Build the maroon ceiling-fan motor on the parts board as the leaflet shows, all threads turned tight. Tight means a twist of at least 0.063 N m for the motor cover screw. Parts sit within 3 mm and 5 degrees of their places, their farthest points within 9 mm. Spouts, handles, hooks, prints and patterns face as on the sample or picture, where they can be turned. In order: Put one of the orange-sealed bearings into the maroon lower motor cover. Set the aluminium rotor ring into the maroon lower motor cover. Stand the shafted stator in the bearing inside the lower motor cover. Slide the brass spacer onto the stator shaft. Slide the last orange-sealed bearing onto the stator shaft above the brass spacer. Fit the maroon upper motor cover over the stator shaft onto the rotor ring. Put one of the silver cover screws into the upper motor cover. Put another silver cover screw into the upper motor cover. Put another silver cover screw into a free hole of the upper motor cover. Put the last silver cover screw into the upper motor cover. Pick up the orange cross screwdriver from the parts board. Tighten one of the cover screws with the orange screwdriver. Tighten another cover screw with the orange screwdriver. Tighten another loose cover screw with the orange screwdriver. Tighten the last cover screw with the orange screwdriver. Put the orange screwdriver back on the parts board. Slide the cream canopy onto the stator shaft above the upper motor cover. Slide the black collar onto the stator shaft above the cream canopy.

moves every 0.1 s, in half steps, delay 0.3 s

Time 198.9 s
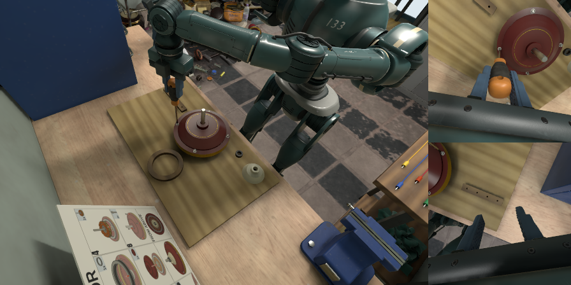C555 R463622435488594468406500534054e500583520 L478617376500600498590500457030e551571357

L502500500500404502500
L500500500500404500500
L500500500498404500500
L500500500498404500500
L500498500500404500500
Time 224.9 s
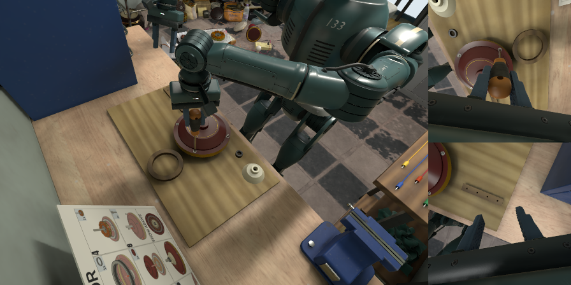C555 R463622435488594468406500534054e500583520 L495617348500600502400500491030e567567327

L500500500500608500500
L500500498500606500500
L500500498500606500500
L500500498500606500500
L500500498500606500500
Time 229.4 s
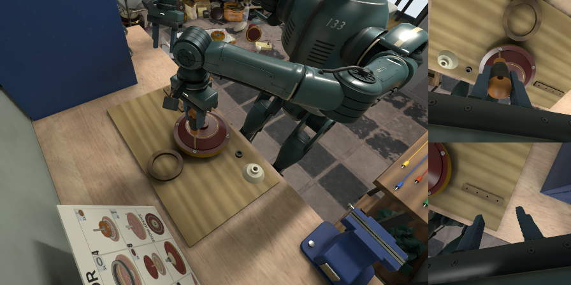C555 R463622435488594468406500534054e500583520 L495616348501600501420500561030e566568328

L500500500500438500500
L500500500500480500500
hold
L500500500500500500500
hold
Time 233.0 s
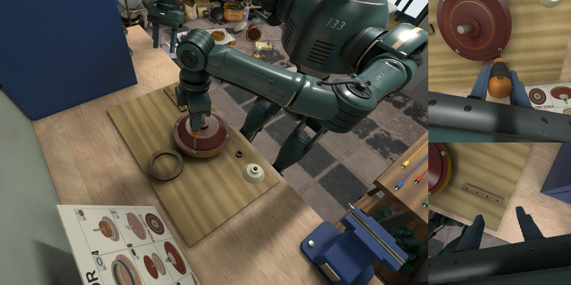C555 R463622435488594468406500534054e500583520 L495618348499600500524500403030e567573326

L500498500
L500496500500498500500
L500494500500496500500
L500492500500496500500
L500494500500488500500
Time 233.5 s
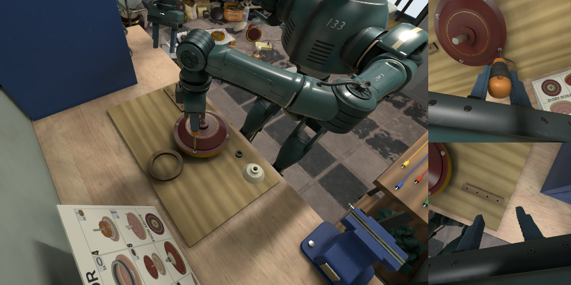C555 R463622435488594468406500534054e500583520 L495618348498600500502500400030e567574326

L498496500500452500500
L498498500500414500500
L500500500498398500500
L502500500498394500500
L500500500498394500500e500488504
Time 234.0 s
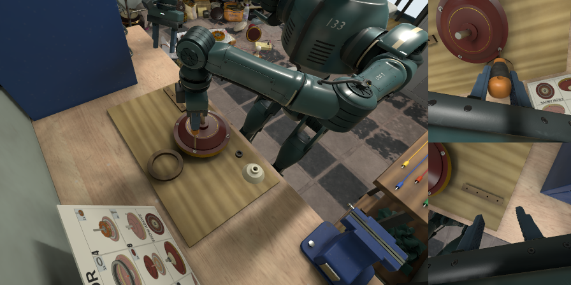C555 R463622435488594468406500534054e500583520 L495616348499600500520500402030e567573326

L500500498500394500500
L500498500500394502500
L500500500500394502500
L502500500500394500500
L502500500500394500500
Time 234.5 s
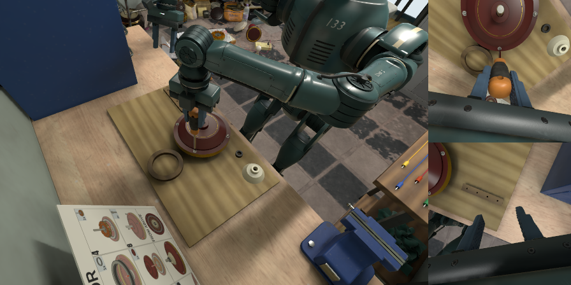C555 R463622435488594468406500534054e500583520 L495616348500600498593500464030e566571327

L500500500498394500500
L500500500498394500500
L500500502500394500500
L500498500500392500500
L500498500500394500500
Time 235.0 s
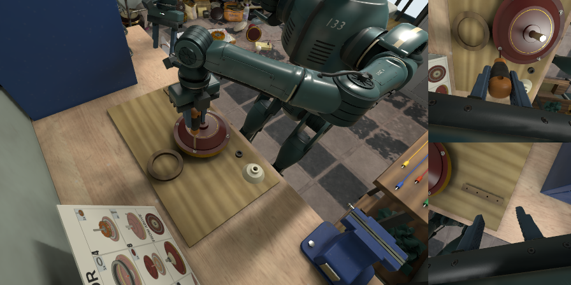C555 R463622435488594468406500534054e500583520 L495616348501600498579500561030e566570328

L500500500500394500500
L500500500498394500500
L500500500498394500500
L500500502500394500500
L500500500500392500500
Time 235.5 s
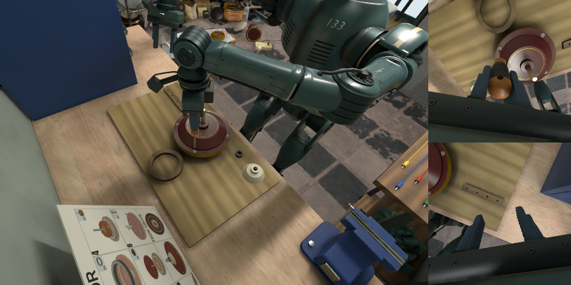C555 R463622435488594468406500534054e500583520 L495616348502600500489500599030e566569328

L500498500500394500500e502486500
L500498500500394500500
L500500500498394500500
L500502500500402498500
L500500502500440498500
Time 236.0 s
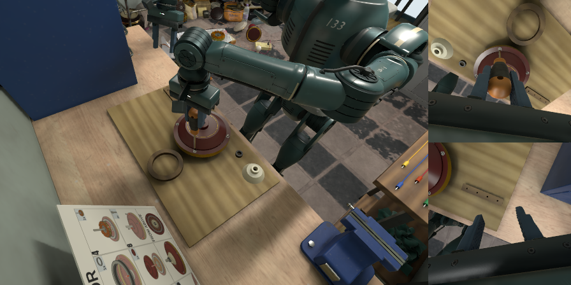C555 R463622435488594468406500534054e500583520 L495616348500600502410500543030e567567327

L500498500500478500500
hold
hold
L500506500
L500510500500508500500
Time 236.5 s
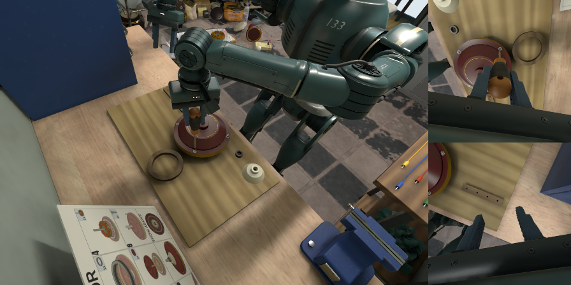C555 R463622435488594468406500534054e500583520 L495616348500600502403500476030e567566328

L500508498500546500500
L500502500500586500500
L500500500500604500500
L500500500500606500500
L500500498500606500500
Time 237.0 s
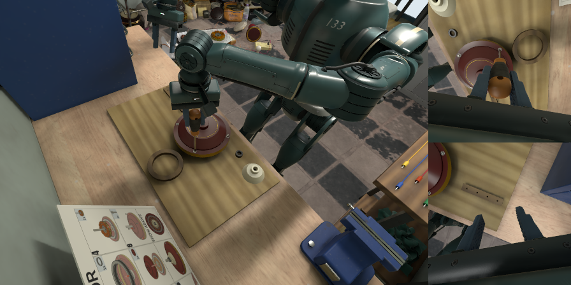C555 R463622435488594468406500534054e500583520 L495618348500600502400500491030e567567327

L500500498500608500500
L500500498500608500500
L500500498500606500500
L500500498500608500500
L500500498500608500500
